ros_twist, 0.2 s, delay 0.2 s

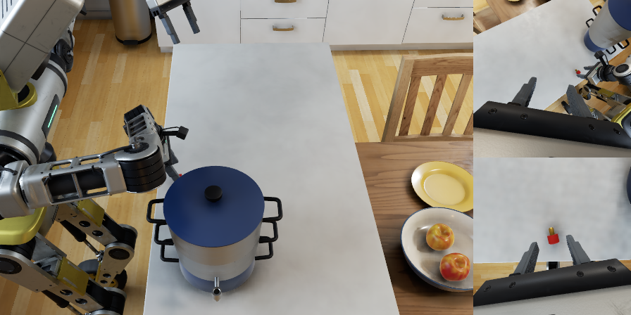R 354 91 56, 33 6 -94, 19 -98 0, 55. L 387 324 340, 39 -38 -84, -70 -72 0, 60. Base. Camera 534 -818 1083, -1 68 -73, 100 1 0

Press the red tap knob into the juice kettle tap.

right_twist: {linear: {x: 0.009, y: -0.001, z: -0.068}, angular: {x: 0.00, y: 0.00, z: 0.00}}
right_gripper: {position: 0.044}
left_twist: {linear: {x: 0.000, y: 0.000, z: 0.000}, angular: {x: 0.00, y: 0.00, z: 0.00}}
left_gripper: {position: 0.060}
cmd_vel: {linear: {x: 0.000, y: 0.000}, angular: {z: 0.00}}
